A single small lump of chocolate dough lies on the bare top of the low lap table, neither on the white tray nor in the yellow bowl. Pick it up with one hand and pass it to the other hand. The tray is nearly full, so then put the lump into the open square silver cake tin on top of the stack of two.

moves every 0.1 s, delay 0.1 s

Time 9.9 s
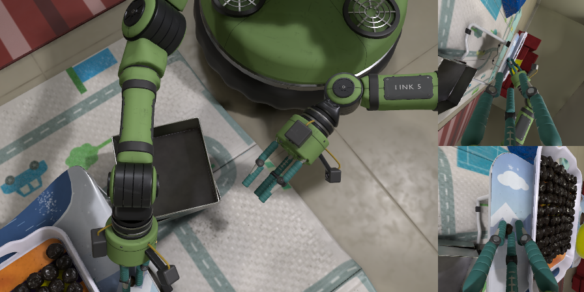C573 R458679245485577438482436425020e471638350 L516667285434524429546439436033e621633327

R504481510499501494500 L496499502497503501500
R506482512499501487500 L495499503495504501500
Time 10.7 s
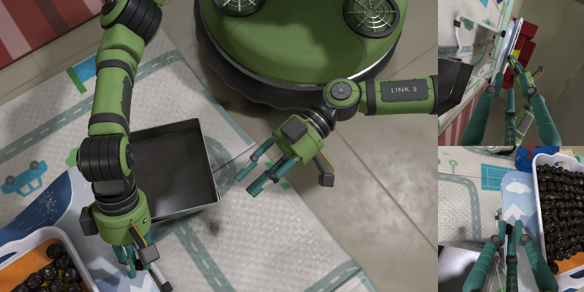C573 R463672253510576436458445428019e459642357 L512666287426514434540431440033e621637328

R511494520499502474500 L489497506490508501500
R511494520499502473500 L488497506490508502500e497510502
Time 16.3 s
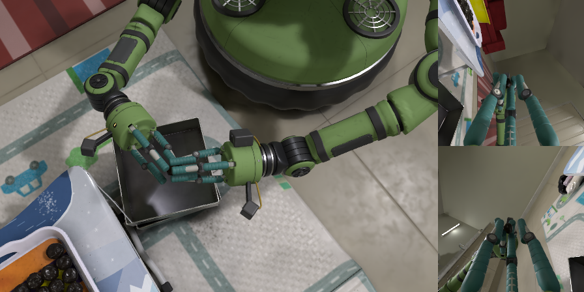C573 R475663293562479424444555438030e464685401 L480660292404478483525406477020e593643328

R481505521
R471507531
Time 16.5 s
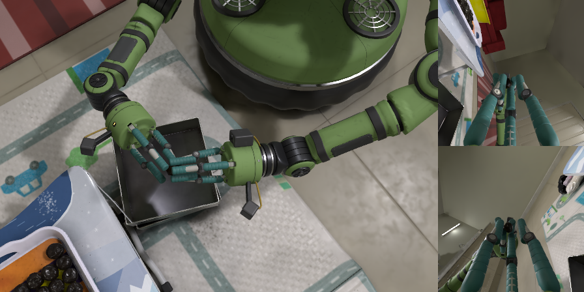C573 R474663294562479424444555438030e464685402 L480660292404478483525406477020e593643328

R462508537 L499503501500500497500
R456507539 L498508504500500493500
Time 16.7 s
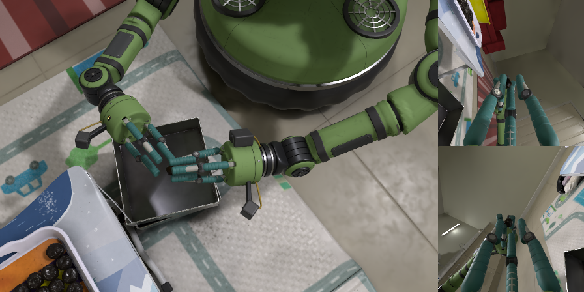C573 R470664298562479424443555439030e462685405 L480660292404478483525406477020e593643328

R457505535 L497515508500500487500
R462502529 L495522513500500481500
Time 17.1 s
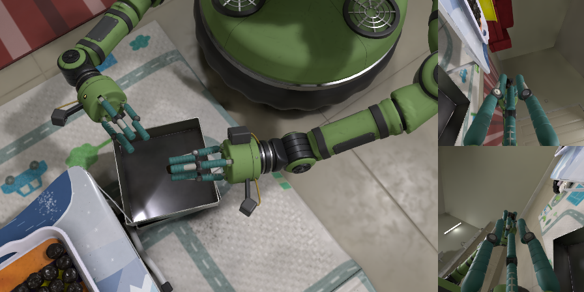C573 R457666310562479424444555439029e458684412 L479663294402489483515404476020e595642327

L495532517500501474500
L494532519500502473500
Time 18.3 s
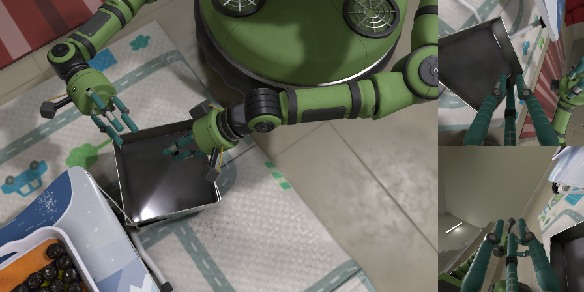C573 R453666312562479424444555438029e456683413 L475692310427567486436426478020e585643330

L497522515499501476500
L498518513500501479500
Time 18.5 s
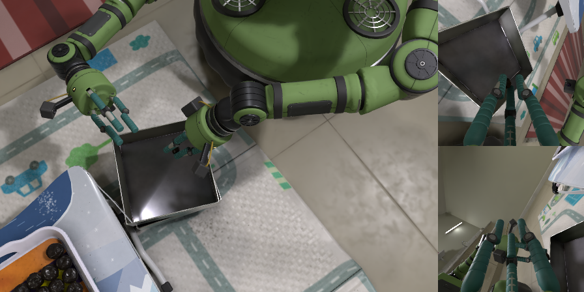C573 R453666312562479424444555438029e456683413 L474696313438577486426436479020e578640331

L498513510500501484500
hold
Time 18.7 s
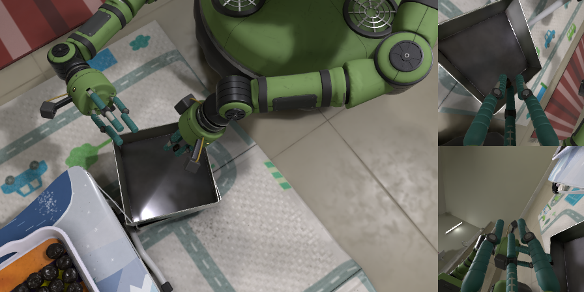C573 R453666312562479424444555438029e456683413 L474699315448584486418446480020e572639333

hold
hold
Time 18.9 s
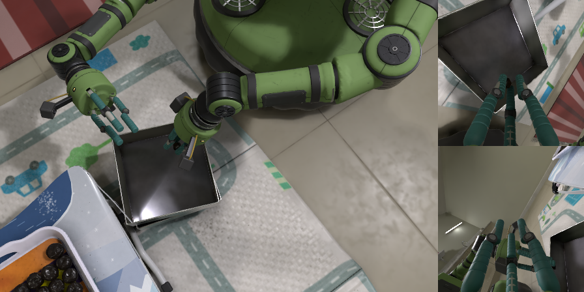C573 R453666312562479424444555438029e456683413 L474701316454588486415452480020e568638335

hold
L500500500
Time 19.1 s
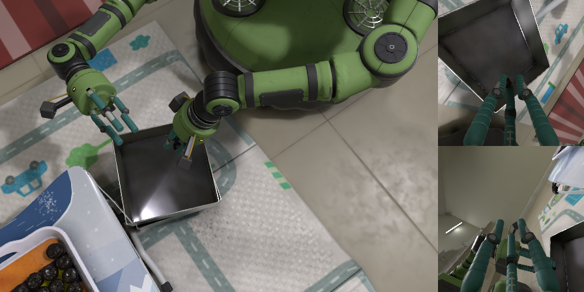C573 R453666312562479424444555438029e456683413 L474701316455588486414453480020e568638335

L500502500
L501511500
L501524499
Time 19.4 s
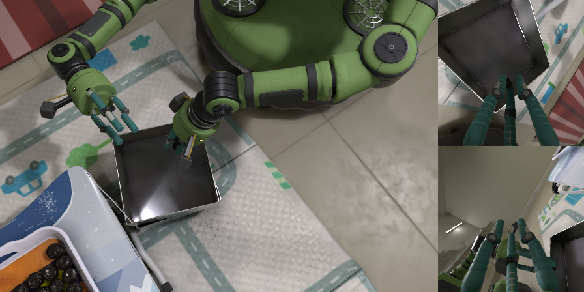C573 R453666312562479424444555438029e456683413 L474701316455588486414453480020e567638335

L501540499500500499500
L501550499
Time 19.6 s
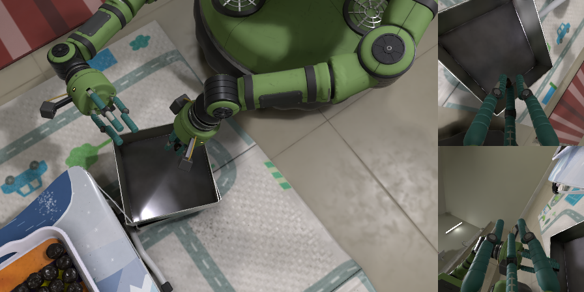C573 R453666312562479424444555438029e456683413 L474705316455588486414453480020e567639336

L500549500
L501541500
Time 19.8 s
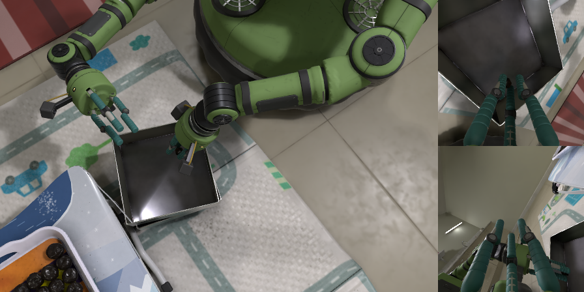C573 R453666312562479424444555438029e456683413 L474713316455588486414454480020e566643338

L500531501
L501523500
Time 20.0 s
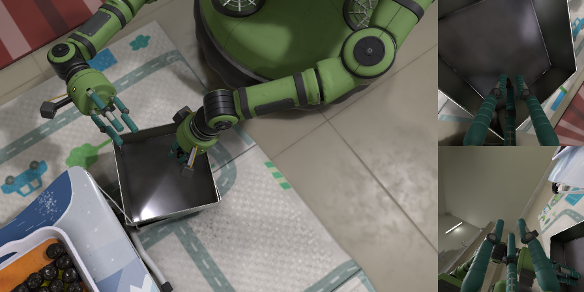C573 R453666312562479424444555438029e456683413 L474720316455588486414454480020e564647341

L500514500
L500507500
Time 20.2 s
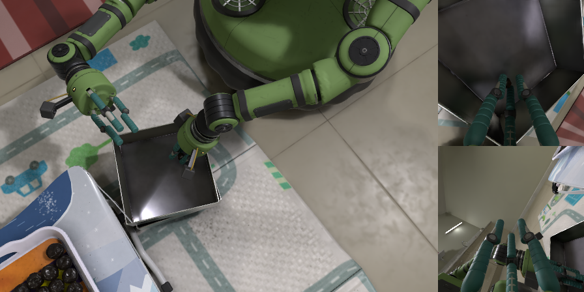C573 R453666312562479424444555438029e456683413 L474723316455588486414453480020e563650343

hold
hold
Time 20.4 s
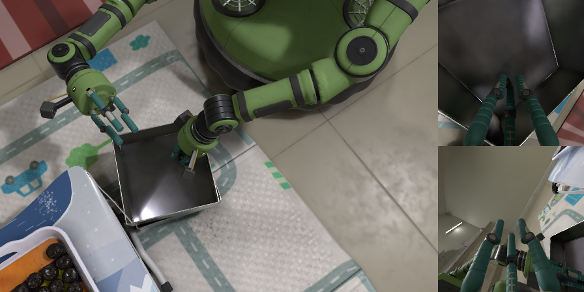C573 R453666312562479424444555438029e456683413 L474724316455588486414453480020e563651344

hold
L500500500500500500510
hold
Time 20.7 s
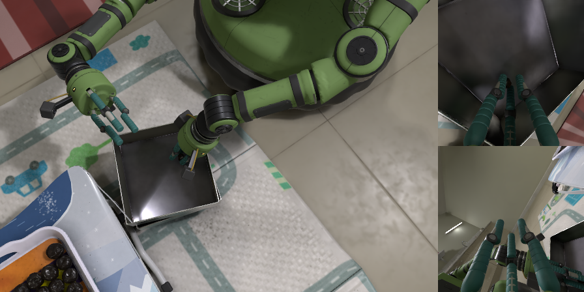C573 R453666312562479424444555438029e456683413 L474725316455588486414453480020e563651344

hold
hold
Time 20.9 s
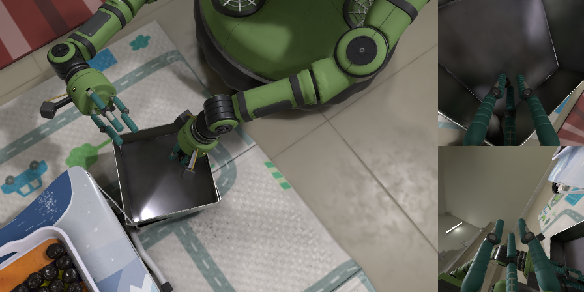C573 R453666312562479424444555438029e456683413 L474725316455588486414453480029e563651344

L500499500
L500491500
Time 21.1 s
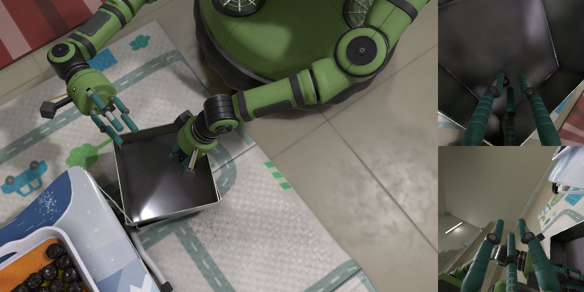C573 R453666312562479424444555438029e456683413 L474725316455588486414453480030e563651344

L500480500
L500464500
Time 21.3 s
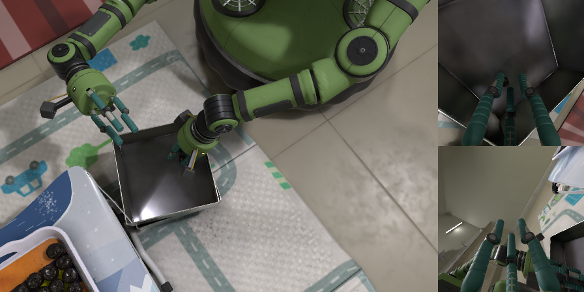C573 R453666312562479424444555438029e456683413 L474723316455588486414453480030e563650343

L501451500e512470480
L502442501
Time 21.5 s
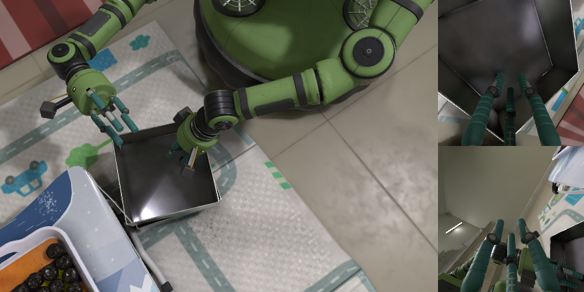C573 R453666312562479424444555438029e456683413 L474718316455588486414453480030e564648341

L505438501
L508438503
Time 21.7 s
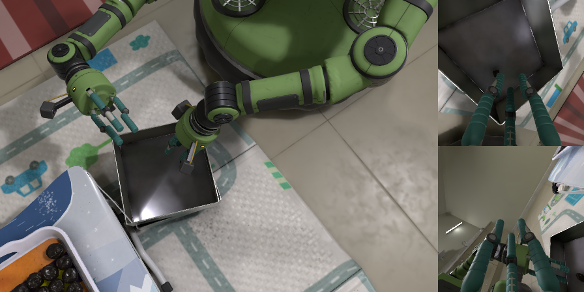C573 R453666312562479424444555438029e456683413 L474708316455588486414453480030e566643338

L512441504
L514450504
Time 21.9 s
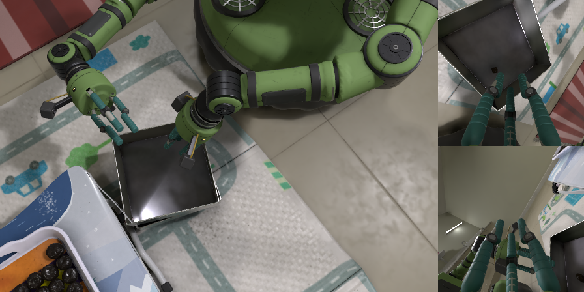C573 R453666312562479424444555438029e456682413 L476699317455588486414453480030e569637335

L513461504
L509476503
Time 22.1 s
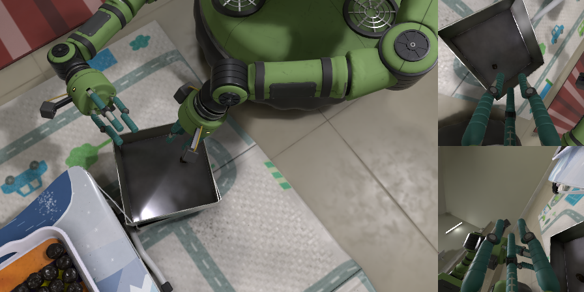C573 R453666312562479425444555438029e456682413 L478691317455588486414453480030e572632332

L505488502
hold
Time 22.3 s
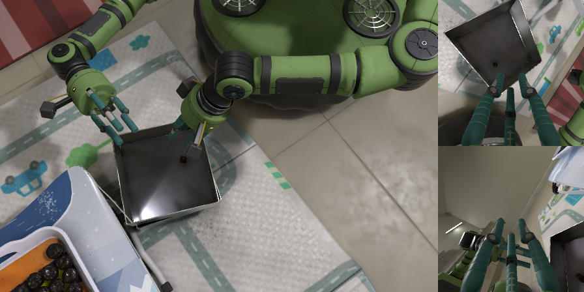C573 R453666312562479425444555438029e456683413 L479687318455588486414453481030e574629330

hold
hold
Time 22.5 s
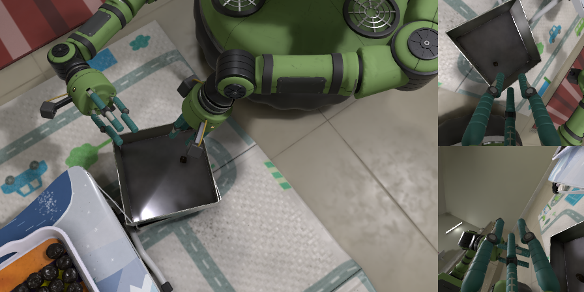C573 R453666312562479424444555438029e456683413 L480686318455588486414453480030e575629330

hold
hold
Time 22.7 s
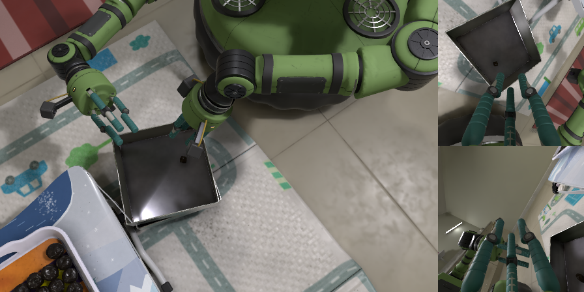C573 R453666312562479424444555438029e456682413 L480686318455588486414453480030e575629330

hold
hold
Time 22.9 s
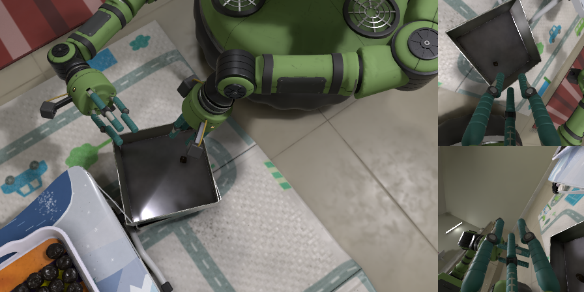C573 R453666312562479424444555438029e456682413 L480686318455588486414453480030e575629330

hold
hold
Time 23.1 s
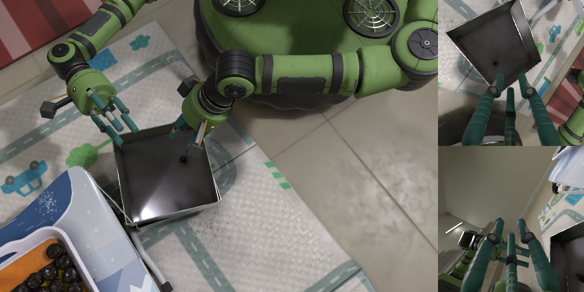C573 R453666312562479424444555438029e456682413 L480686318455588486414453480030e575629330

done
